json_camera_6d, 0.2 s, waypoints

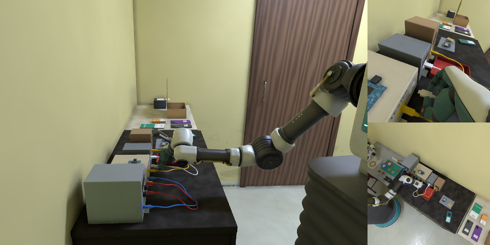R -109 194 1069, -44 87 24, -6 -29 95, 6, tips 18 30 106, 19 56 108, 7 45 63, -10 43 56, -22 42 51. Base. Camera 538, 1 -96 -30
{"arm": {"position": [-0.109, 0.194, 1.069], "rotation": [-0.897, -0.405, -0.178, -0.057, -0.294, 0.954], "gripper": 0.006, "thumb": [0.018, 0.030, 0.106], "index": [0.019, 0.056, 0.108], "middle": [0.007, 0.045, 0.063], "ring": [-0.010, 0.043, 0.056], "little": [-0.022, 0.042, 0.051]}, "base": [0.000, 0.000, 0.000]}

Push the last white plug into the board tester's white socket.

{"arm": {"position": [-0.109, 0.195, 1.068], "rotation": [-0.897, -0.405, -0.179, -0.057, -0.294, 0.954], "gripper": 0.000, "thumb": [0.018, 0.033, 0.105], "index": [0.019, 0.051, 0.106], "middle": [0.007, 0.045, 0.065], "ring": [-0.011, 0.042, 0.058], "little": [-0.021, 0.041, 0.052]}, "base": [0.000, 0.000, 0.000]}
